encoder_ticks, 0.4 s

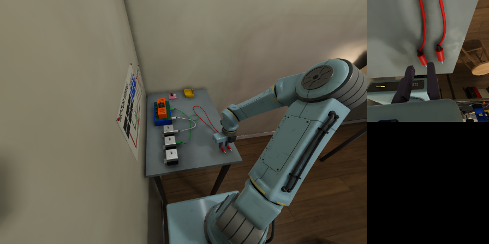R joints 56 38 48 129 -60 49 -173, 398 -128 44, -13 -1 -99, 13 -99 -1, 26. Torso joints 519. Base. Camera 19 170 658, 68 -12 -72, -18 -98 0
2689,2478,2596,3520,1366,2607,81,26,519,0,0,2048

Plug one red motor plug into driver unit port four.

2655,2517,2560,3531,1300,2571,115,19,519,0,0,2048
